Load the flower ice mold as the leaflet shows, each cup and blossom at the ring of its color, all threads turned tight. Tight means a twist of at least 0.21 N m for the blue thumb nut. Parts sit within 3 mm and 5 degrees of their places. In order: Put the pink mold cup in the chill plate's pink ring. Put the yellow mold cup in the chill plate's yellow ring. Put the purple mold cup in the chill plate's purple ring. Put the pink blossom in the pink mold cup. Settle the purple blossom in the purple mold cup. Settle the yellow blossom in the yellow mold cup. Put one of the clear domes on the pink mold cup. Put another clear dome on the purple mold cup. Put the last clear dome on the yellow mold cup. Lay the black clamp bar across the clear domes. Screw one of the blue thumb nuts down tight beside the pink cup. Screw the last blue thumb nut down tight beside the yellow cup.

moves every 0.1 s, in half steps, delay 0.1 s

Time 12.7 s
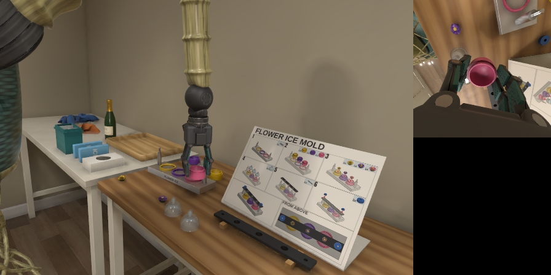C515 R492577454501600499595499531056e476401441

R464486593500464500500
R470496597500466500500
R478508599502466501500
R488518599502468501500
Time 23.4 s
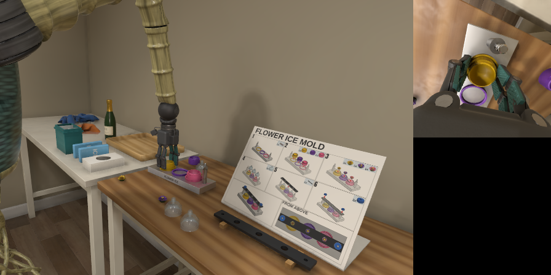C515 R460599522500600500564500577056e444429481

R500500500
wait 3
R500500500500500500520
hold
hold
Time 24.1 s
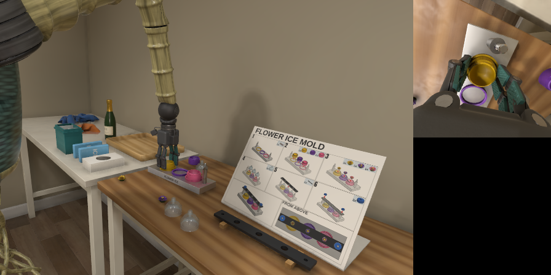C515 R460599522500600500564500577057e444429481

hold
R500496500
R500484500
R501474503
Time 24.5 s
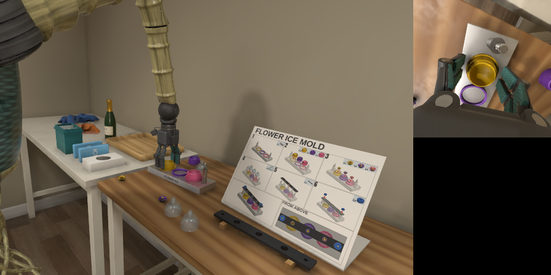C515 R460599522500600500564500577076e444429481

R505466508
R510468518
R524474536
R538482552
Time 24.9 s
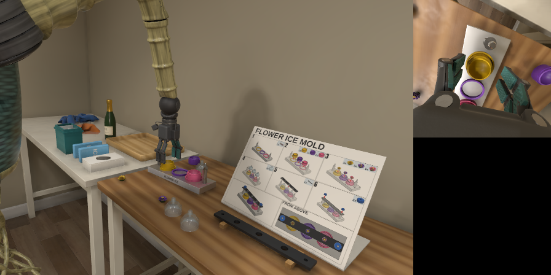C515 R462592525500600500564500577076e444425479

R550492567
R555502574
R555508582
R551508581e512556522
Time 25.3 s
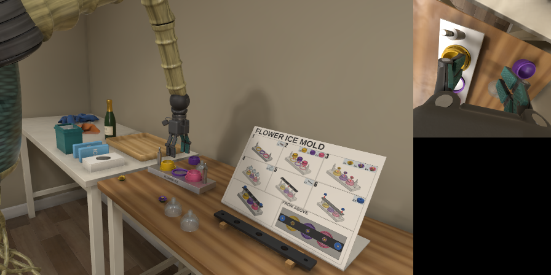C515 R471590537500600500564500577076e447430480

R545510575e508556521
R539512566501500498500e511554516
R533514556
R528514546
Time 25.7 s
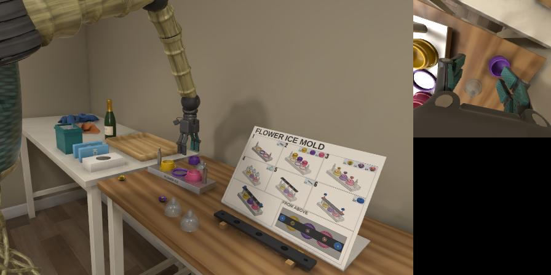C515 R483593555500600499564501577076e451445485

R521514534
R514514523
R505512510
R501510503
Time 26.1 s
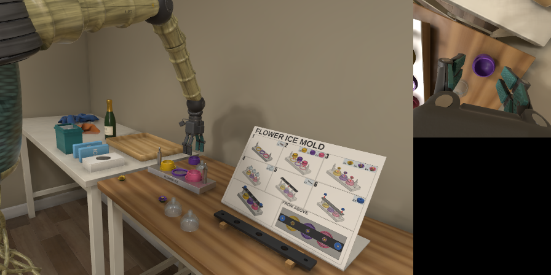C515 R487596562500600499564501577076e453452486

hold
hold
hold
hold
R501510498
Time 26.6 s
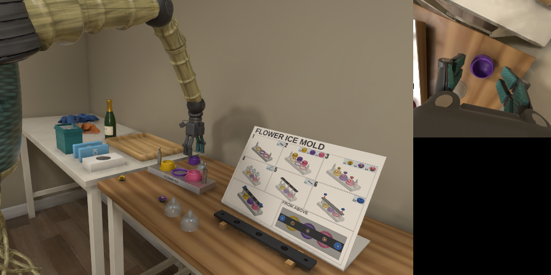C515 R487597562500600500564500577076e453452486

R503520499
R503528499
R500528500
R500526500
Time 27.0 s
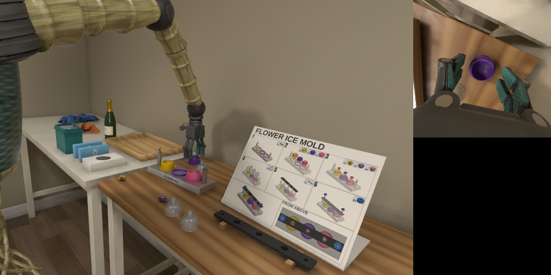C515 R487603562500600500564500577076e454457487

R500518500
R500512500
R500508500
hold
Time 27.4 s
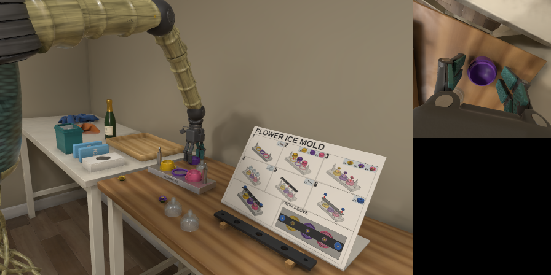C515 R487606562500600500564500577076e454459488

hold
hold
hold
R497498501500500500474
hold
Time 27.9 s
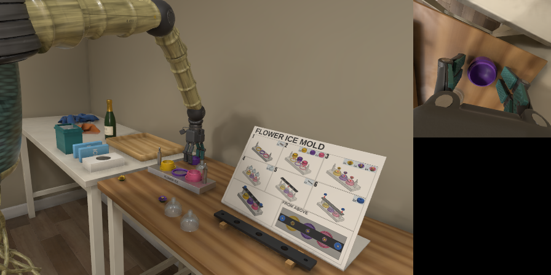C515 R487606562500600500564500577076e454459488

R500500500
hold
R500498500
R500486500
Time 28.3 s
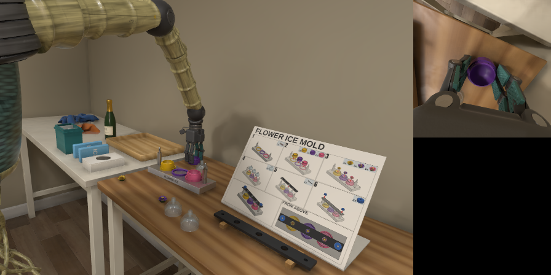C515 R487606562500600500564500577056e454459488

R498470499500500500492
R496458488
R493456470
R489458446
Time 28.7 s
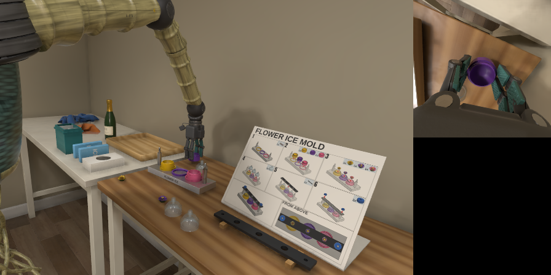C515 R487598559500600500564500577056e454451486

R484464424e496424476
R480470407e495422474
R478474399
R475476400
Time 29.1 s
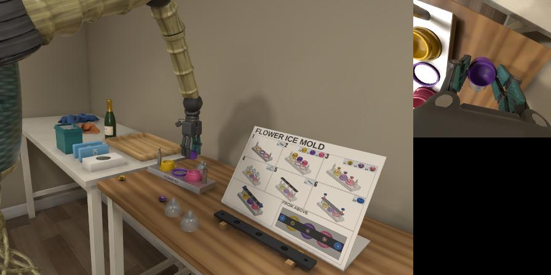C515 R483592543500600501564499577056e453438482

R474478401
R474484409
R476488417
R481494429
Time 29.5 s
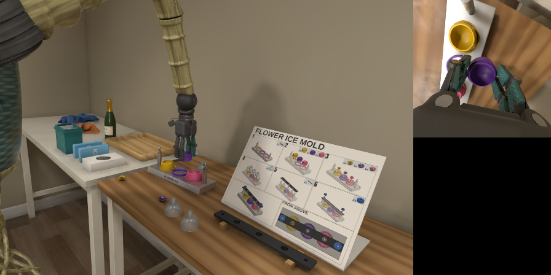C515 R478588522500600501564499577056e454424475

R487500442
R491504457
R494506468
R496510483
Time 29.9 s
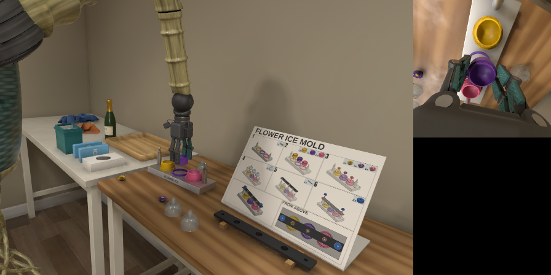C515 R475588511500600500564500577056e455419471

R497512493
hold
hold
hold
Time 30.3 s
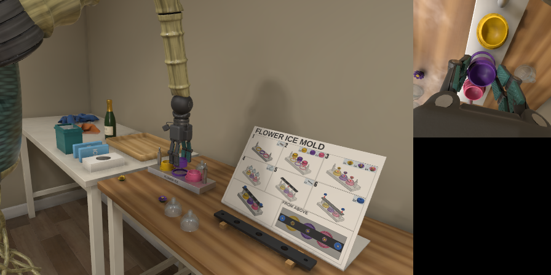C515 R475590510500600500564500577056e456420471

hold
hold
R498512499
R498522499
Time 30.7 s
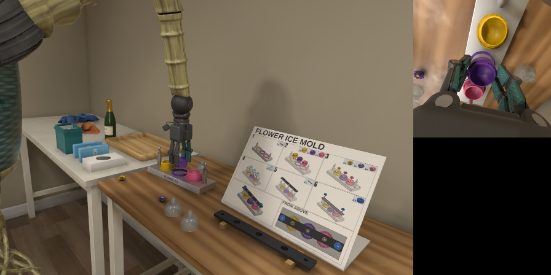C515 R475591509500600500564500577056e456421472

R497526501
R497524501
R498524499
R500518500
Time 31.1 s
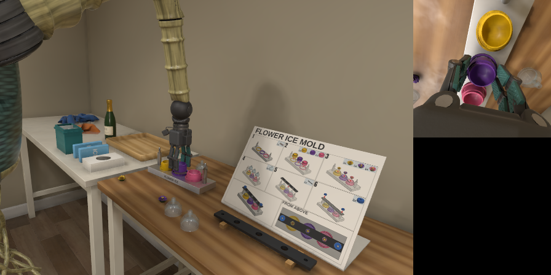C515 R474596509500600500564500577056e457425474

R500514500
R500512500
R498510499
hold
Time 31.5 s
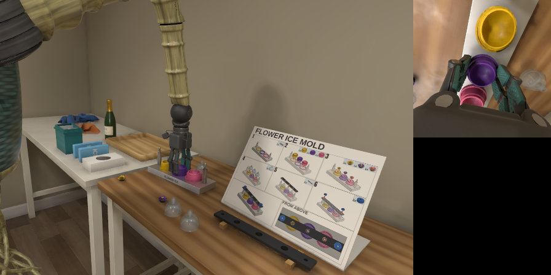C515 R475599509500600500564500577056e457427475

hold
R500500500
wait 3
R500500500500500500520
hold
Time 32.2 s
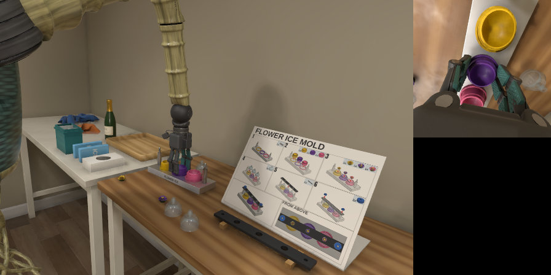C515 R475599509500600500564500577059e457427475

hold
hold
R497494501
R497486501
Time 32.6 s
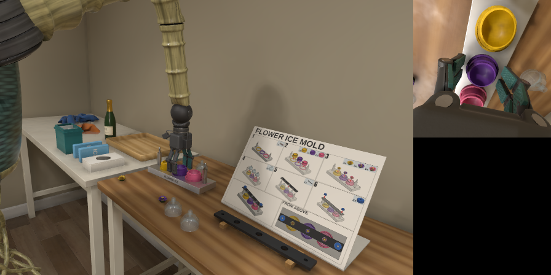C515 R475599509500600500564500577076e457427475

R502476501
R509470501
R522470499
R539474501
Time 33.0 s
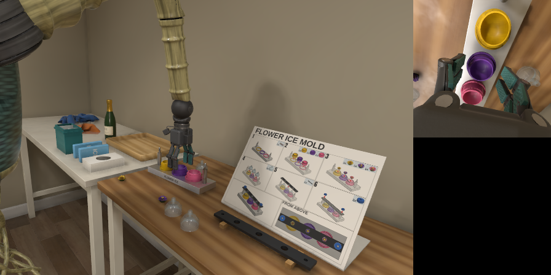C515 R476593510500600500564500577076e457424473

R559480504
R577488508
R594494509
R600502510
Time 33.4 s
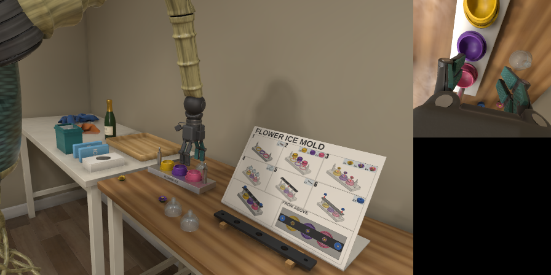C515 R493590511500600500564500577076e467423467

R601506508
R598510505
R596512501e548534483
R588514498
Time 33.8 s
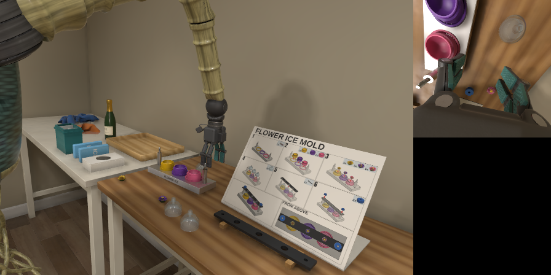C515 R514592512499600500564501577076e480431462

R577514498
R565516498
R552516499
R539516501
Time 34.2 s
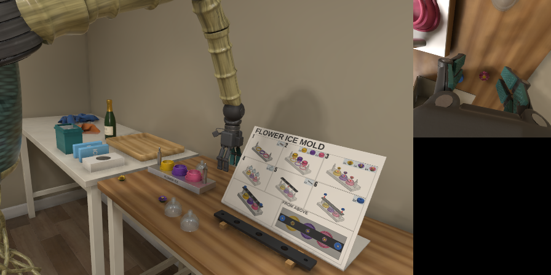C515 R527595512499600500564501577076e487436459

R527514502
R512512500
R502508501
hold
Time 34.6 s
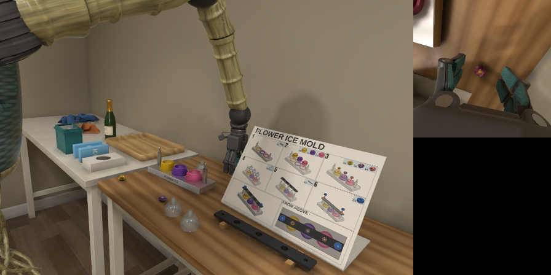C515 R533598512500600500564500577076e491441459

hold
hold
hold
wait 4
R498512499500500500470
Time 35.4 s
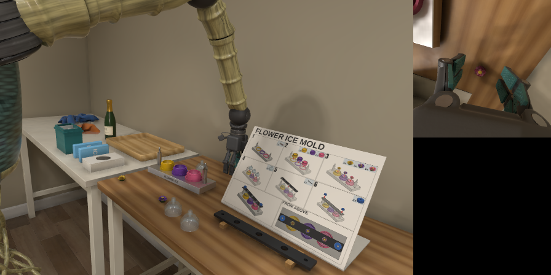C515 R532598512500600500564500577076e490441459

R498526499
R498534499
R499530502
R499520502
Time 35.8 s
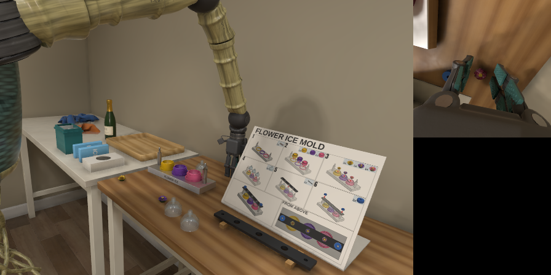C515 R532604512500600500564501577046e491446460

R498510499
R498504499
hold
R500500500
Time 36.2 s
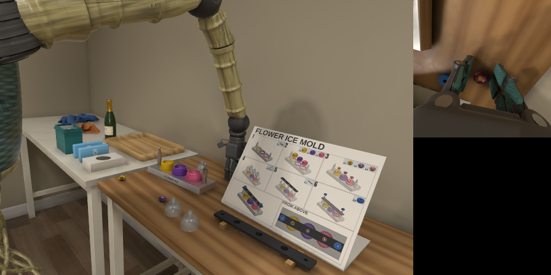C515 R532606512500600500564500577046e492448460

hold
R500498500501500498485
hold
hold
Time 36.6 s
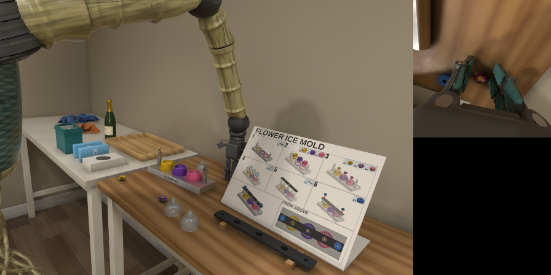C515 R532606512500600500564500577035e492448460

R498500499
hold
hold
hold
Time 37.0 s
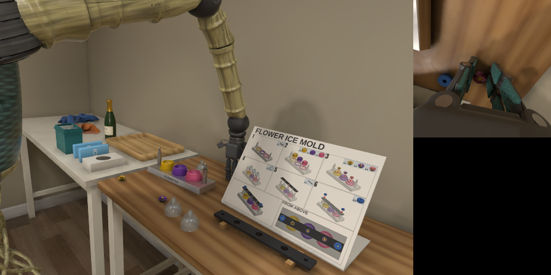C515 R532606512500600500564499577031e491448460

R499498502500500500497
R499498502500500500496
R498500499500500500508
R498500499500500500490
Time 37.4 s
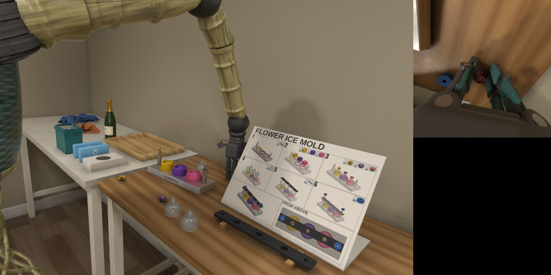C515 R532606512500600500564500577029e491448461

R498500499500500500510
hold
R500500500
R500498500500500500491
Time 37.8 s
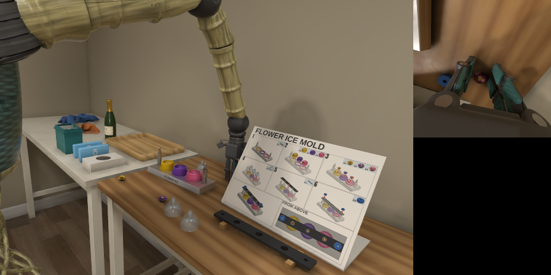C515 R532606512500600500564500577039e491448461

hold
hold
hold
R500486500
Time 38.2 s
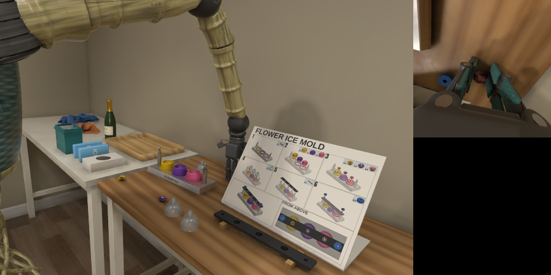C515 R532606512500600500564500577030e492447460

R498470499
R489454498
R477444495
R457440490
